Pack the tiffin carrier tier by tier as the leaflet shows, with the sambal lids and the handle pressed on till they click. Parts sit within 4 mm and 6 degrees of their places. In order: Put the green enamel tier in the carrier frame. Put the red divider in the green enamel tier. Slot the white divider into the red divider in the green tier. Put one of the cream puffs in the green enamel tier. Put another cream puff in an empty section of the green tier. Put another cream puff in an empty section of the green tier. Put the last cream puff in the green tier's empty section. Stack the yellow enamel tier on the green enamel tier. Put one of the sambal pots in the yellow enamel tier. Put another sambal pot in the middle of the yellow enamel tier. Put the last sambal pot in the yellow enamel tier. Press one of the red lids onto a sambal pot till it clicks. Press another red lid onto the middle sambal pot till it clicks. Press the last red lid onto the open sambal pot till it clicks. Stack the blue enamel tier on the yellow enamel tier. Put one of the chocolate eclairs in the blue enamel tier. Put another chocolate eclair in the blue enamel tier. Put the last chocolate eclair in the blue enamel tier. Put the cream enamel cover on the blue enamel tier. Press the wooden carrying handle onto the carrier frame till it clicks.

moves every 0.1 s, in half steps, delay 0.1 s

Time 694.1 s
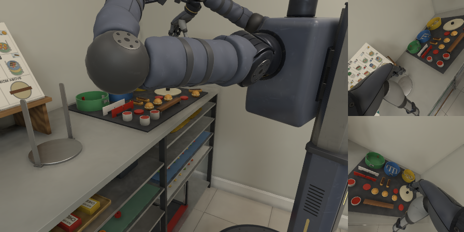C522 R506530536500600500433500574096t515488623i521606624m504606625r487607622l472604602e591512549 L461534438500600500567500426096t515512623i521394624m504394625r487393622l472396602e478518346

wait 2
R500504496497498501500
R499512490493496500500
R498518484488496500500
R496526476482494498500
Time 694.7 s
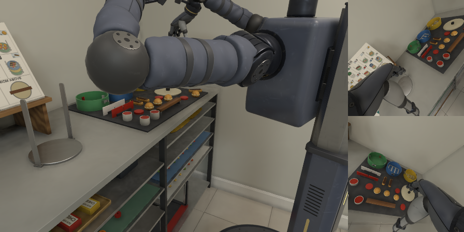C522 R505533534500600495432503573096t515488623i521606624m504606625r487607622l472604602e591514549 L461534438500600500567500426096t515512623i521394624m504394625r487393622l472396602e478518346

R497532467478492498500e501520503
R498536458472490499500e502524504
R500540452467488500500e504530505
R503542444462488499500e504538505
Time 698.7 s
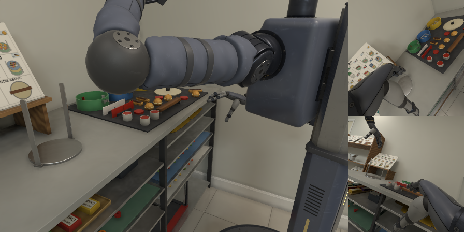C522 R554603505428561466431432526096t515488623i521606624m504606625r487607622l472604602e666597468 L461534438500600500567500426096t515512623i521394624m504394625r487393622l472396602e479518346

R563504403463472498500e540466450
R559496412466474502500e537466455
R555490422469478504500e533466460
R552484431472480506500e528468464
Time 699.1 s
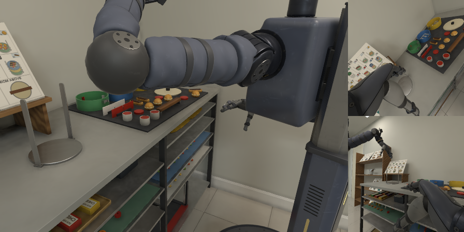C522 R566602487436550442427439529096t515488623i521606624m504606625r487607622l472604602e672591459 L461534438500600500567500426096t515512623i521394624m504394625r487393622l472396602e478518346

R548480441477482506500e525470469
R543478449480486506500e522472474
R537478457480488506500e520474477
R532480466482490505500e515476481
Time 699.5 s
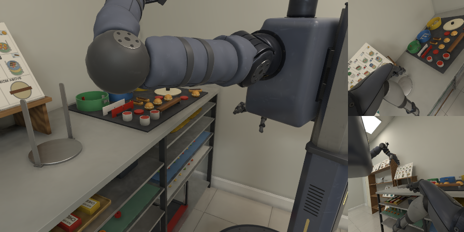C522 R578596472441534427426440531096t515488623i521606624m504606625r487607622l472604602e679583450 L461534438500600500567500426096t515512623i521394624m504394625r487393622l472396602e479518346

R527484472487492506500e511480486
R523486479491492503500e509484489
R516490486493494503500
R508492491494498501500
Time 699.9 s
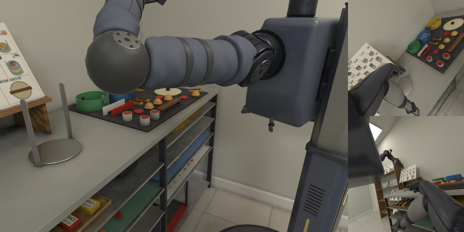C522 R583593468444527421426441532096t515488623i521606624m504606625r487607622l472604602e681579447 L461534438500600500567500426096t515512623i521394624m504394625r487393622l472396602e478518346

hold
hold
R502502501 Lt500499500i500501500m500501500r500501500
R508510503502498497500 Lt500491501i500509501m500509500r500509500l500507504
R513520506504498491500 Lt500488501i500513501m500512500r500512500l500509505
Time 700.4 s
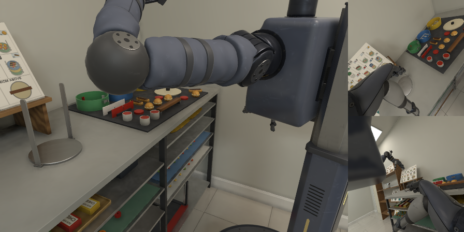C522 R583593467445526421426441532096t515488623i521606624m504606625r487607622l472604602e682578447 L461534438500600500567500426096t515511623i521396625m504395625r487394622l472396602e478518346

R518532509508500481500 Lt500485501i500513501m500512500r500512500l501509504
R522542510509502475500 Lt500487500i500512500m500512500r500512500l501510504
R527548510512500470500 Lt500488500i500511500m500512500r500512500l500508502
R528554511515500469500 Lt500487500i500510500m500512500r500512500l500513501
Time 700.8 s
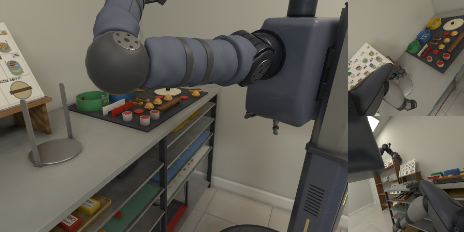C522 R587599469448536422419449530096t515488623i521606624m504606625r487607622l472604602e685576448 L461534438500600500567500426070t515495625i521411626m504409625r488409622l473407608e478518346

R530554512518498469500 Lt500488500i500511500m500512500r500512500l500512500
R529554514519498467500 Lt500490500i500512500m500512500r500512500l500511500
R528554511519496467500 Lt500491500i500511500m500512500r500511500
R527554510520494470500 Lt500498500i500506500m500505500r500505500l500505500
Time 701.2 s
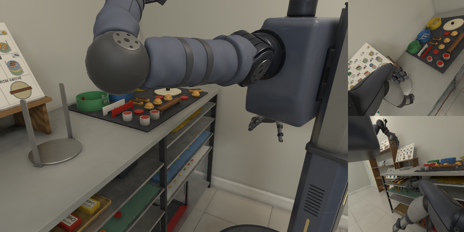C522 R594613472462559428408469523096t515488623i521606624m504606625r487607622l472604602e691571453 L461534438500600500567500426037t515479624i521428626m504427625r488427622l472424609e478518346

R526552512521494471500 Lt500497500i500503500m500504500r500504500l500505500
R526552512521492471500 Li500502500m500501500r500502500
R525552509521490471500 Lt501490498i500506499m500503499
R525552509523490472500 Lt500497499i500502499
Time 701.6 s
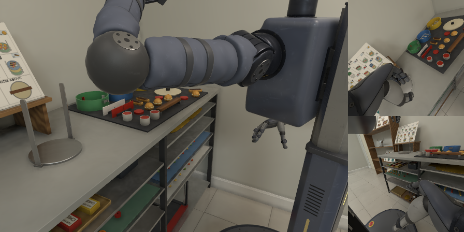C522 R601625474481575437402487514096t515488623i521606624m504606625r487607622l472604602e693569459 L461534438500600500567500426028t515475624i521433626m504432625r488432622l472430609e478518346

R524552511525490473500 Lt499500500i500498500m499500500
R524552511525488473500 Lt499503501m500499501
R525550509524486475500e495512508
R523548508524486477500
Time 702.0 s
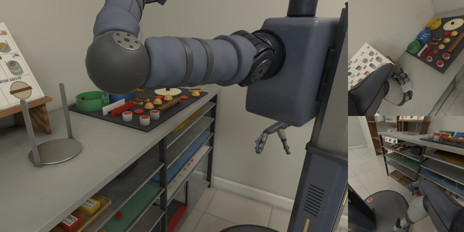C522 R607637477502587450400505505096t515488623i521606624m504606625r487607622l472604602e693571462 L461534438500600500567500426026t515473624i521433625m504433625r488432622l472430609e478518346

R519542508522488481500
R516534505518490483500
R512524503513492487500
R508516503508494491500
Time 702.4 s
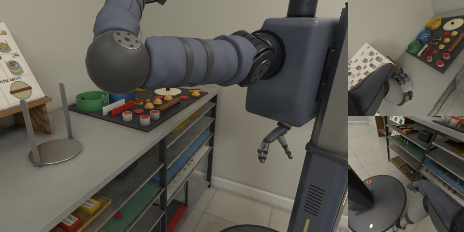C522 R612646479518591464402519499096t515488623i521606624m504606625r487607622l472604602e691573462 L461534438500600500567500426026t515474624i521433625m504433626r488432622l472430609e478518346

R504508500
hold
R500500500502500501500
hold
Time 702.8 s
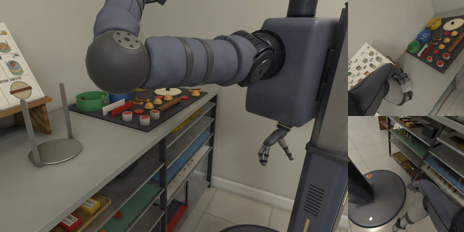C522 R612647479521592466402521497096t515488623i521606624m504606625r487607622l472604602e691573462 L461534438500600500567500426026t515474624i521433625m504433626r488432622l472430609e478518346

R500500500
hold
Le498504503
hold
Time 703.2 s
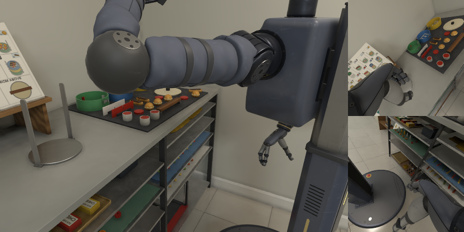C522 R612648479521592467402521497096t515488623i521606624m504606625r487607622l472604602e691573462 L461534438500600500567500426026t515474624i521433625m504433626r488432622l472430609e478519346

Le496514507
hold
hold
hold
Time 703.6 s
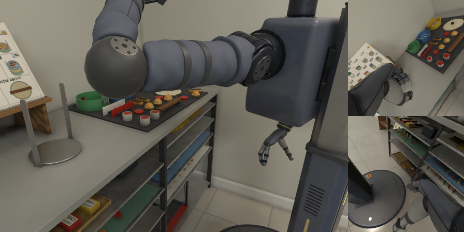C522 R612648479521592467402521497096t515488623i521606624m504606625r487607622l472604602e691573462 L461534438500600500567500426026t515474624i521433625m504433626r488432622l472430609e477520347

hold
B500500499
B502500494
B505500486
B508500477
L500500504 B510500469
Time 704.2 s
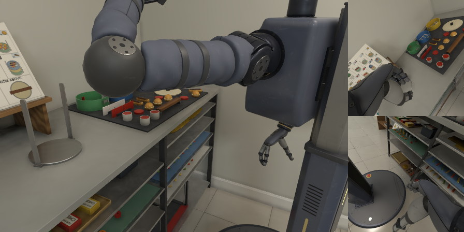C522 R613647480520592467402521500096t515488623i521606624m504606625r487607622l472604602e691573460 L461533442500600500565500424026t515474624i521433625m504433626r488432622l472430609e473520352

B513500461
B515499454
B518499447
R502500501 B520499442
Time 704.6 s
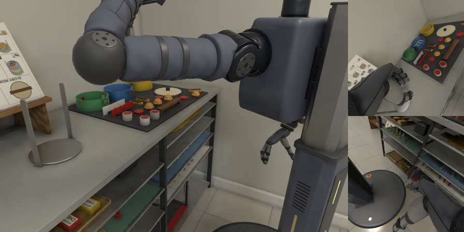C522 R616647481516592464403521512096t515488623i521606624m504606625r487607622l472604602e691573452 L460533463500600500555500417026t515474624i521433625m504433626r488432622l472430609e461519374

L500500504 B522499436
B523498430
B525498426
L502500501 B526498423
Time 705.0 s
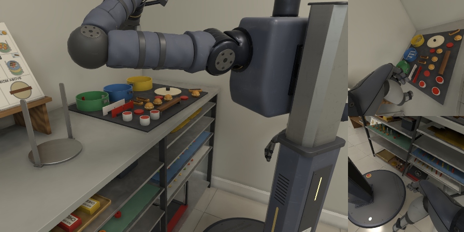C522 R622647484508592462407521531096t515488623i521606624m504606625r487607622l472604602e689573439 L465534497500600500538500407026t515474624i521433625m504433626r488432622l472430609e448519410

B527498421
Le500506504 B528498418
B528498417
B528498416
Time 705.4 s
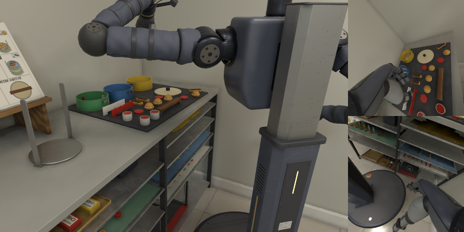C522 R628647485499592461417521552096t515488623i521606624m504606625r487607622l472604602e683573426 L479534535500600500515500401026t515474624i521433625m504433626r488432622l472430609e442519456

B528497416
B528497417
B527498421
B526498426
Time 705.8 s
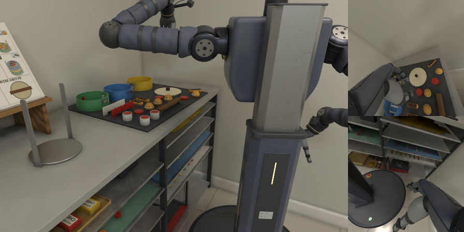C522 R636647485489592463433521571096t515488623i521606624m504606625r487607622l472604602e674573413 L504534570500600500489500401026t515474624i521433625m504433626r488432622l472430609e448519502

B525498427
B523498430
B521498437
B520498443
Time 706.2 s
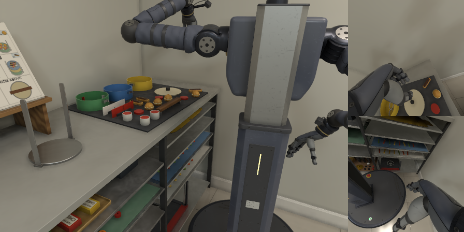C522 R642647483482592466450521584096t515488623i521606624m504606625r487607622l472604602e664573405 L531534595500600500468500405026t515474624i521433625m504433626r488432622l472430609e462519539

B518499449
B515499456
B512499462
L498500496 B510499469
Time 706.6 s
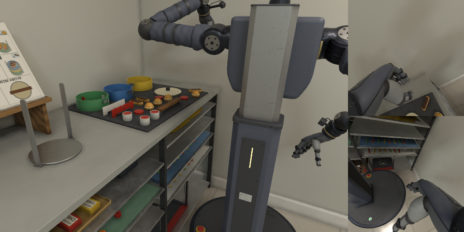C522 R646648481477592469462521590096t515488623i521606624m504606625r487607622l472604602e657573401 L553534608500600500455500411026t515474624i521433625m504433626r488432622l472430609e475519561

B507499478
B504499486
R499500502 L496498500
L497498498
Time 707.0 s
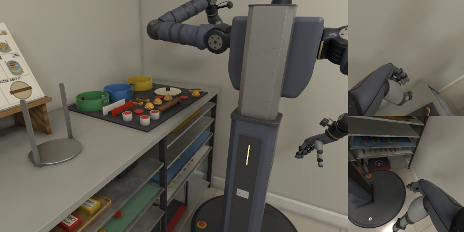C522 R647648480475592470468521592096t515488623i521606624m504606625r487607622l472604602e655573400 L561534612500600500450500414026t515474624i521433625m504433626r488432622l472430609e479520569

hold
hold
hold
L484504492500498500500 B500500500
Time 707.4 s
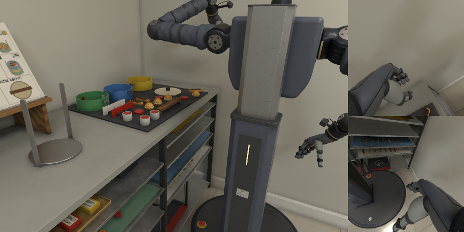C522 R647648480475592470468521592096t515488623i521606624m504606625r487607622l472604602e655573400 L561534612500600500450500414026t515474624i521433625m504433626r488432622l472430609e479520568

L463510481503496499500
L443516470504492498500
L428520463504490498500e527634496
L420524458504488498500e512606467
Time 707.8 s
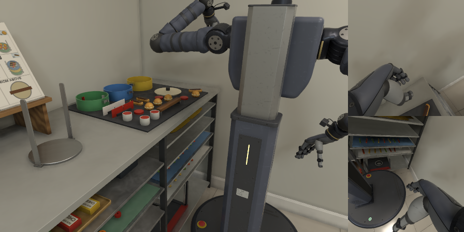C522 R647648480475592470468521592096t515488623i521606624m504606625r487607622l472604602e655573400 L554535608501600502452502412026t515474624i521433625m504433626r488432622l472430609e483540572

L415524455506486499500e495582442
L410526451506486499500e482566417
L406526451504486500500e475554398
L402528449504486500500e481552390
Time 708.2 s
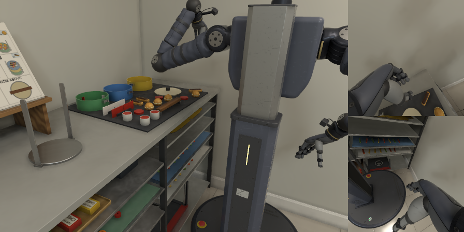C522 R647648480475592470468521592096t515488623i521606624m504606625r487607622l472604602e655573400 L537541599504600506461507408026t515474624i521433625m504433626r488432622l472430609e483561560

L401526448506486502500e493554389
L402528446507486500500e504552383
L401528448506486499500e509542372
L399530446506486499500e514526364
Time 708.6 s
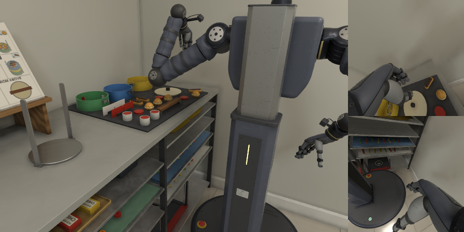C522 R647648481475592470468521592096t515488623i521606624m504606625r487607622l472604602e655573400 L514547587504599512472513405026t515474624i521433625m504433626r488432622l472430609e483575529

L399528446504486500500e519518360
L402528446506484502500e526504364
L402528449507484500500e533494369
L402528449507486500500e537496395
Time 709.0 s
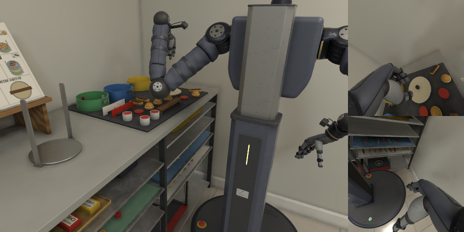C522 R647648480475592470468521592096t515488623i521606624m504606625r487607622l472604602e655573400 L495553577503599516481517403026t515474624i521433625m504433626r488432622l472430609e486577507

L401528448507486500500
L402528449507484500500
L402528449507484500500
L402528449506486502500
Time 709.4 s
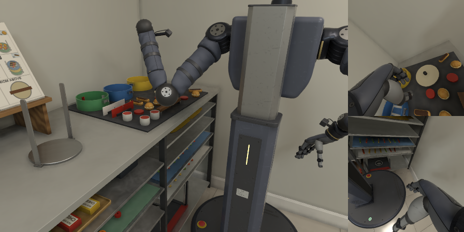C522 R647648480475592470468521592096t515488623i521606624m504606625r487607622l472604602e655573400 L471559565502597523494523403026t515474624i521433625m504433626r488432622l472430609e495579490

L402530449504486500500
L402530449504486500500
L402528449506484502500
L405528448508484503500
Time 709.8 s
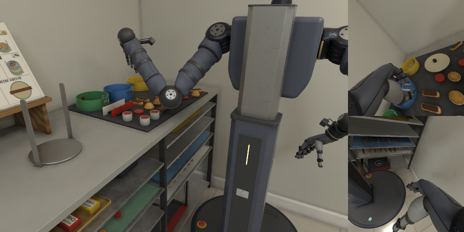C522 R647648480475592470468521592096t515488623i521606624m504606625r487607622l472604602e655573400 L449565554500596527504527404026t515474624i521433625m504433626r488432622l472430609e497578487

L405528448506486502500
L404530450506486502500e484488506
L403534451506486502500
L406542454506486502500
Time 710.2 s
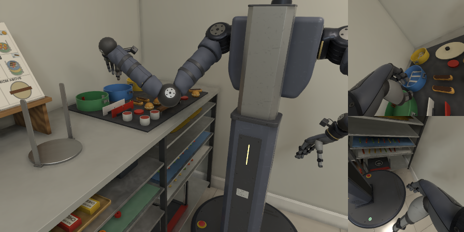C522 R647648480475592470468521592096t515488623i521606624m504606625r487607622l472604602e655573400 L429572543496595532514533406026t515474624i521433625m504433626r488432622l472430609e494576488

L411546454505486503500
L423552460505486503500
L440558468503490502500
L461554482501494503500
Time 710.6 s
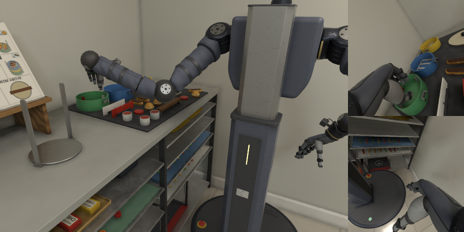C522 R647648480475592470468521592096t515488623i521606624m504606625r487607622l472604602e655573400 L412581534492593536521536409026t515474624i521433625m504433626r488432622l472430609e491573489

L481540492501496503500
L494524498
hold
hold
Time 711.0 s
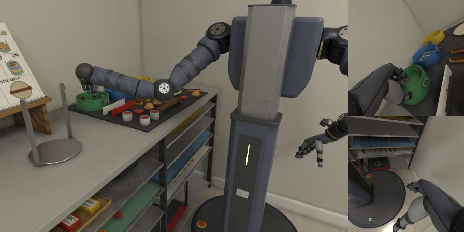C522 R647648480475592470468521592096t515488623i521606624m504606625r487607622l472604602e655573400 L407590532490593536524538410026t515474624i521433625m504433626r488432622l472430609e490573491

hold
hold
L502514501
L502530501500502500500
L502544501
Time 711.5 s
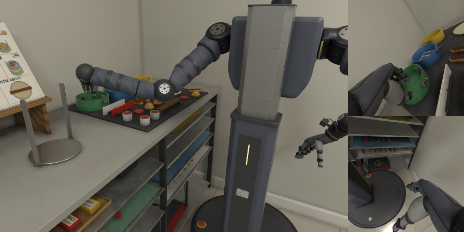C522 R647648480475592470468521592096t515488623i521606624m504606625r487607622l472604602e655573400 L407592532490593536524538410026t515474624i521433625m504433626r488432622l472430609e490574491

L500548500
L500542500
L500528500
L500514500
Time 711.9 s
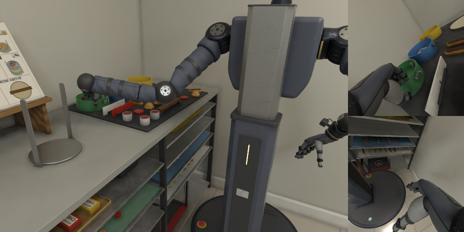C522 R647648480475592470468521592096t515488623i521606624m504606625r487607622l472604602e655573400 L407601532491593536523538410026t515474624i521433625m504433626r488432622l472430609e491576492

hold
hold
Lt500495500i500504500m500505500r500504500l500504500
Li500505500m500506500r500505500l500505500
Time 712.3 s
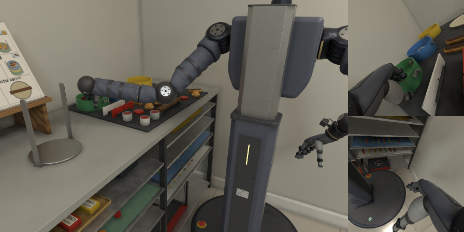C522 R647648480475592470468521592096t515488623i521606624m504606625r487607622l472604602e655573400 L407602532490593536523538410024t515473624i521433626m504434626r488433622l472431609e491576493

Lt500495500i500506500m500506500r500505500l500505500
Lt500495500i500506500m500506500r500505500l500505500
Lt500496500i500506500m500506500r500505500l500505500
Lt500496500i500506500m500506500r500505500l500505500
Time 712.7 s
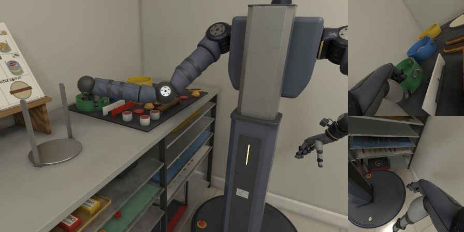C522 R647648480475592470468521592096t515488623i521606624m504606625r487607622l472604602e655573400 L407602532490593536523538410009t515466624i521441626m504442626r488440622l472437609e491576493

Lt500495500i500506500m500506500r500505500l500501500
Lt500495500i500506500m500506500r500505500
Lt500497499i500503499m500501499r500508500l500501500
Lt501490496i499507496m500501498
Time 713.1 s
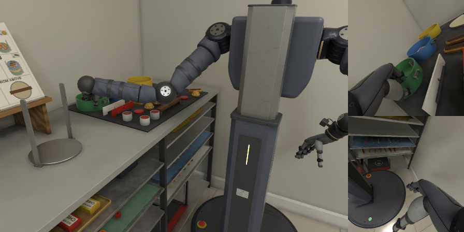C522 R647648480475592470468521592096t515488623i521606624m504606625r487607622l472604602e655573400 L407602532490593536523537410003t515464625i521444627m504448626r487447622l472439609e491576493

Lt502483493i499510495m500502497
Lt502481492m500503498r501504498l501502499
L500496500t502482493i500509497m500503499r501505498l501503499
L500484500
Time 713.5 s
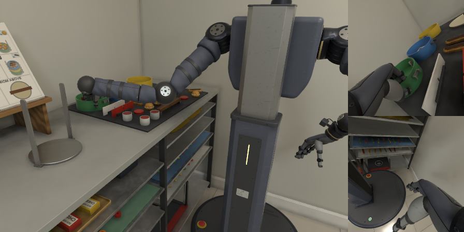C522 R647648480475592470468521592096t515488623i521606624m504606625r487607622l472604602e655573400 L407603532491593536523537410000t516462624i521445625m504449624r487449622l473441609e491576493

L500468500i499510496l499500500
L502452501500500500500t500483494i499511496l499500500
L502446501
L500452500
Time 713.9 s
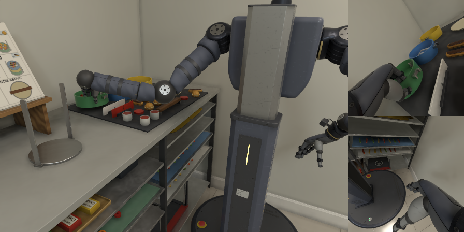C522 R647647480475592470468521592096t515488623i521606624m504606625r487607622l472604602e655573400 L407594532491593535523536410000t516463624i521445625m504449624r487450622l472441609e490574491

L501466498
L500482500
hold
hold
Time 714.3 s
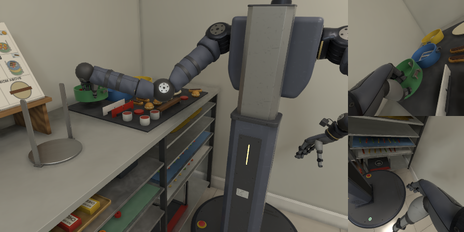C522 R647648480475592470468521592096t515488623i521606624m504606625r487607622l472604602e655573400 L407590532491593535523537410000t516463624i521446625m504449624r487450622l472441609e490572490

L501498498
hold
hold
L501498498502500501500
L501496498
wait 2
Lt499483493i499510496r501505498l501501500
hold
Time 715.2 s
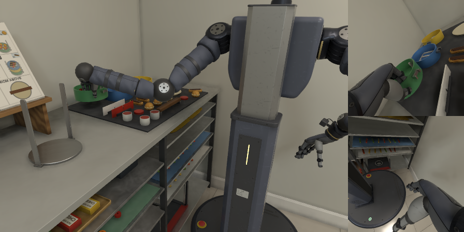C522 R647648480475592470468521592096t515488623i521606624m504606625r487607622l472604602e655573400 L407590532491593536523537410000t516463624i521446625m504449624r487450622l472441609e489572490

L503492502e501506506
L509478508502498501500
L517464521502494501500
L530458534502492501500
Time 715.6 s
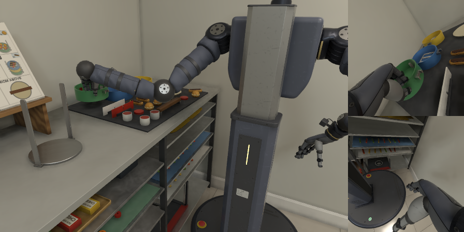C522 R647647480475592470468521592096t515488623i521606624m504606625r487607622l472604602e655573400 L409585534490593536525537411000t514457622i521449624m504450624r488454621l473442609e491574490

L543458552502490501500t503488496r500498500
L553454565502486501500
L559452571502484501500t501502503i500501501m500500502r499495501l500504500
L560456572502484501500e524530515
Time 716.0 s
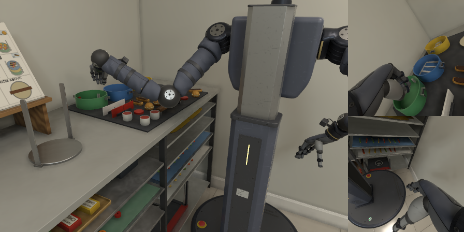C522 R647648480475592470468521592096t515488623i521606624m504606625r487607622l472604602e655573400 L419576547485592535533538414000t515457623i521447625m504449625r488451621l473443609e497580491

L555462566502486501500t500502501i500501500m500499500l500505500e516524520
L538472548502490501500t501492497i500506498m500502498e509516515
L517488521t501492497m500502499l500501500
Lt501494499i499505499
